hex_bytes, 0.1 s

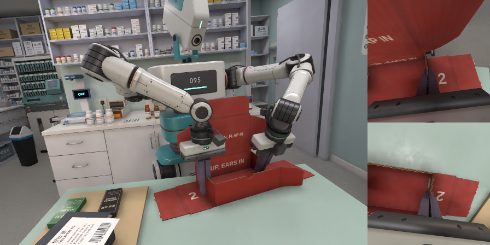R 36 367 568, -1 100 3, -95 0 -32, 3. L 242 363 663, -13 90 42, 95 0 30, 2. Base. Camera 1242, -2 24 97, 100 9 0

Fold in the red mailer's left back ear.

8028068008007F1803FFE8038007FA800800800CF5800800800
